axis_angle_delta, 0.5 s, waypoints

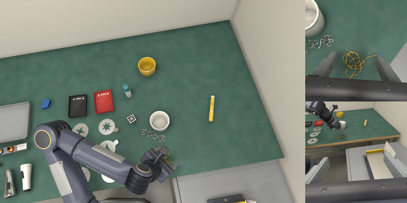R 444 -30 245, -4 93 -36, 100 6 4, 110. L 301 448 55, 37 37 -85, 71 -71 0, 79. Camera 294 357 880, -6 37 -93, 100 2 -5

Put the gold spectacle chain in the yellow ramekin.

right position: 0.0 0.0 0.0; rotation: 0.66 -0.65 0.37 0.1
left position: -0.1 0.1 -4.6; gripper: 7.0
